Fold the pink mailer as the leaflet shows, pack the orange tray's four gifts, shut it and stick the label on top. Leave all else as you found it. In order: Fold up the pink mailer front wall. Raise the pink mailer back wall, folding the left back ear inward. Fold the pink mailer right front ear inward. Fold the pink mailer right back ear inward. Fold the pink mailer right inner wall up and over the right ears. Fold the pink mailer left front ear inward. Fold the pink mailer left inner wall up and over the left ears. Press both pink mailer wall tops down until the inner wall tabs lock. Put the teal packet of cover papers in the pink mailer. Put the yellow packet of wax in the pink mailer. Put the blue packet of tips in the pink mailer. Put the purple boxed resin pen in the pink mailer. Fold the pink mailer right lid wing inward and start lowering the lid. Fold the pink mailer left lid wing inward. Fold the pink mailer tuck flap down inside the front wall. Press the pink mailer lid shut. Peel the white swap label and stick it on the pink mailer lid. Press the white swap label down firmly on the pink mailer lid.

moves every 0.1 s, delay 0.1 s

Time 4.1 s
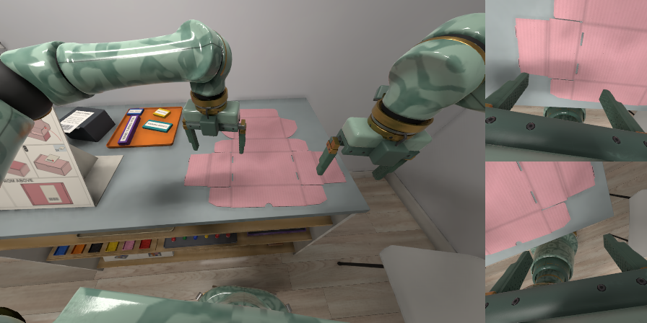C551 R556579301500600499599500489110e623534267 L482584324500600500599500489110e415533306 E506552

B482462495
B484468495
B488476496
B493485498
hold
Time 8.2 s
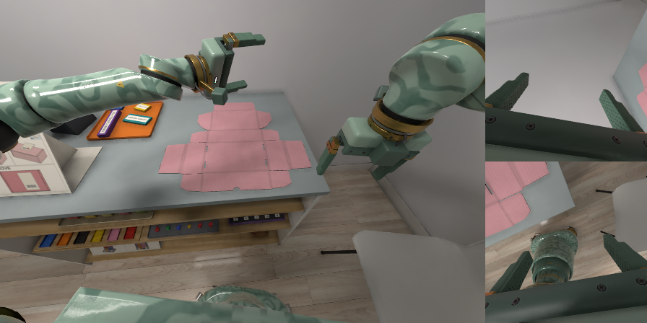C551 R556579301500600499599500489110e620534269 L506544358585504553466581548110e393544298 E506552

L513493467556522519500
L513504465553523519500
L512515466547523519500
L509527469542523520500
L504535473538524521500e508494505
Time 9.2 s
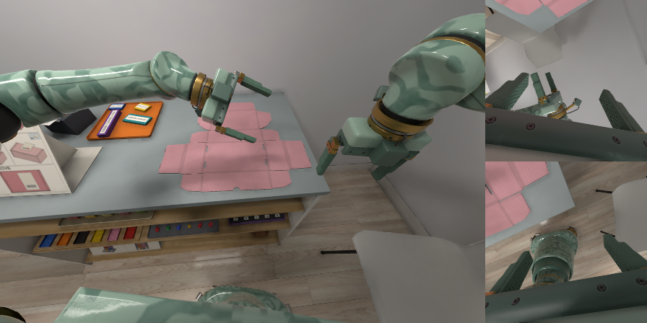C551 R556579301500600499599500489110e620533269 L507571331586549486543443569110e399538301 E506552

L468539507519517525500e508491504
L465535510517516525500e508491504
L463529513515514525500e507491503
L463523515513512523500e507492503
L464518515510510522500e507493503
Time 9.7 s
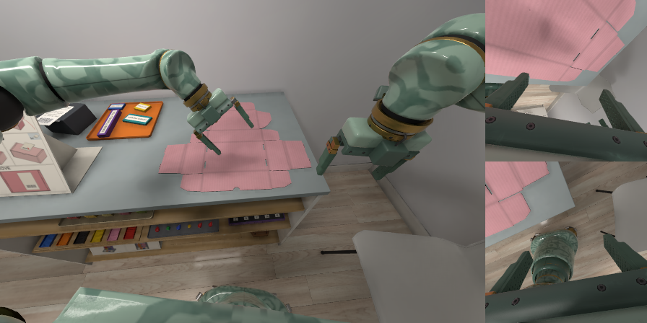C551 R556579301500600499599500489110e620534269 L490589336553583486581454535110e402535303 E506552

L466513515509508520500e507493503
L468509515508506518500e505493502
L471505513506505517500e506493502
L474503511505504515500e505496502
L479501509504503512500e503497501
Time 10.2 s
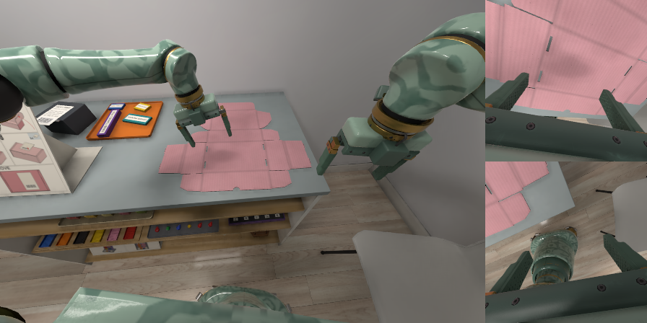C551 R556579300500600499599500489110e620533269 L470596345515599495598486515110e405531304 E506552

L483500507503502510500e503497501
L487499506503501508500e502497500
L490499504502501505500
L494499502501501503500
hold
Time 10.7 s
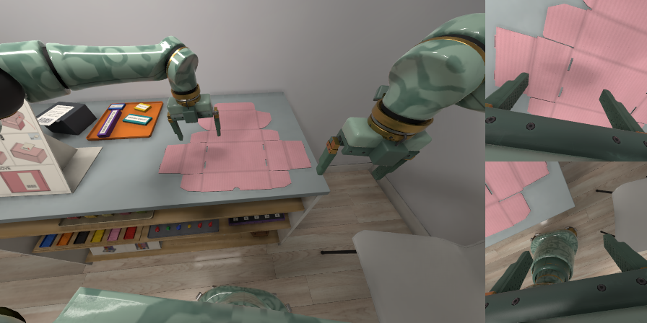C551 R556579301500600499599500489110e620534269 L462596349501600500599499511110e406530304 E506552

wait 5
L500499499
hold
L500499499
hold
hold
R494505503501508500500 L517508500
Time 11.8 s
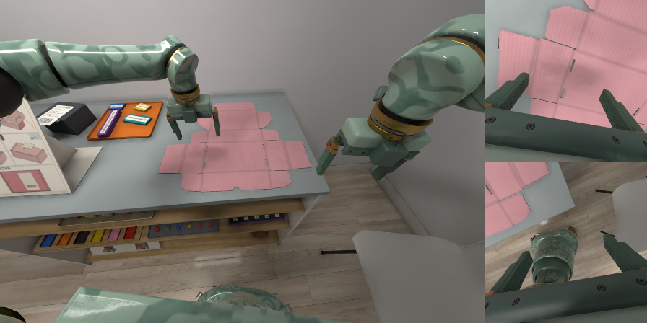C551 R556579301500600499599500489110e620534269 L462596349500600500599500511110e406530304 E506552

R488510508502516501500 L534516501500500500496
R487513510503518501500 L541520501
R486512509503518501500 L539519501500500500493
R485511508503519501500 L536520500
R486512509503519501500 L531520500500500499496
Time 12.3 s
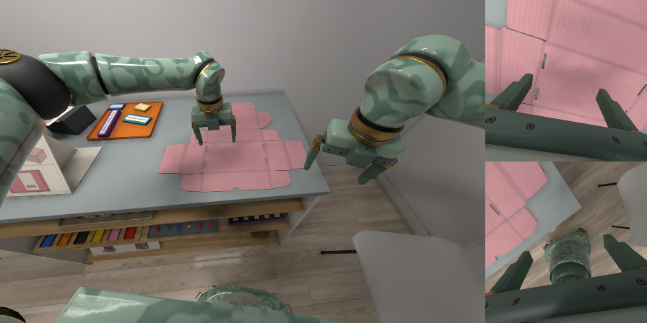C551 R550585305500600503592501461110e615539275 L480605349500600500599501511099e423536310 E506552

R486512509503518501500 L519520501
R486512509503518502500 L508519500
R486512509503518502500 L501515499
R486512509503518502500 L500509500
R486511509503518502500 L500504500
